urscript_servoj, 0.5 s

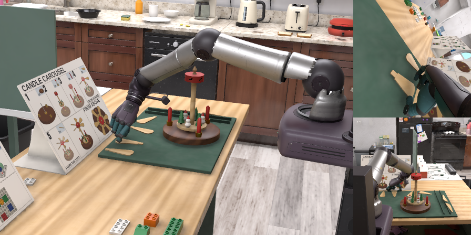R joints 3 80 -31 46 76 76 -148, 709 -37 19, 30 4 -95, -14 99 0, 28, tips 16 17 107, 16 77 107, 7 43 74, -10 40 66, -22 39 60. Torso joints 779. Base. Camera -16 1450 689, 31 -89 -33, -94 -35 4
servoj([0.0439, 1.3976, -0.5388, 0.8066, 1.3271, 1.3292, -2.5753])
rq_move(180)
set_thumb([0.016, 0.017, 0.107])
set_index([0.016, 0.077, 0.107])
set_middle([0.007, 0.043, 0.074])
set_ring([-0.010, 0.040, 0.066])
set_little([-0.022, 0.039, 0.060])
set_torso([0.779])
set_base([0.000, 0.000, 0.0000])

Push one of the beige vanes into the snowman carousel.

servoj([0.0504, 1.4230, -0.5303, 0.7883, 1.3284, 1.3171, -2.5794])
rq_move(182)
set_thumb([0.016, 0.017, 0.106])
